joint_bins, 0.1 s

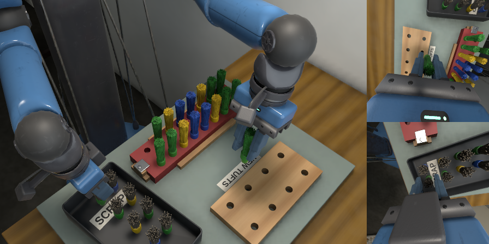R joints 15 -14 112 13 -102 -105, 338 -234 894, -1 24 -97, 100 3 0, 33. L joints -21 17 92 13 -103 117, 508 -4 983, 1 -24 -97, -100 -4 -1, 24. Torso joints 800. Base. Camera 717 -353 1549, -46 42 -78, 68 74 0

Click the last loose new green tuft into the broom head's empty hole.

128 129 132 128 124 129 90 120 121 139 127 126 136 0 128 128 128 128
